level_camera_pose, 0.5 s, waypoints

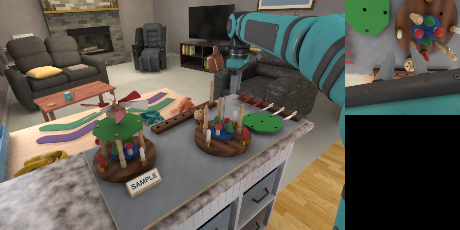R 228 285 711, 0 100 0, -58 -1 -82, 33. Camera 1350, -3 48 88, 100 5 0
R557571428500600500442499418033

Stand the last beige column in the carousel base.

R546574483500600500442500419033
